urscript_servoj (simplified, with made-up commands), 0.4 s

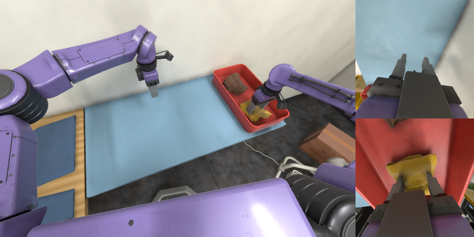R joints 121 79 43 99 -62 -86 31, 461 -461 810, 0 0 -100, 19 -98 0, 61. L joints 105 12 74 72 78 99 -54, 559 20 923, 0 0 -100, 98 18 0, 44. Torso joints 680. Base. Head -10 58. Camera 117 -11 1381, 52 -9 -85, -17 -99 0
right: servoj([2.1111, 1.3748, 0.7479, 1.7220, -1.0764, -1.5049, 0.5439])
right: rq_move(88)
left: servoj([1.8370, 0.2168, 1.2880, 1.2532, 1.3576, 1.7362, -0.9473])
left: rq_move(136)
set_torso([0.680])
set_base([0.000, 0.000, 0.0000])
set_head([-0.1729, 1.0139])

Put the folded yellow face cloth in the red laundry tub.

right: servoj([2.1047, 1.3745, 0.7431, 1.7094, -1.0808, -1.4943, 0.5365])
right: rq_move(48)
left: servoj([1.8367, 0.2113, 1.2873, 1.2452, 1.3584, 1.7387, -0.9509])
set_base([0.000, 0.000, -0.0002])
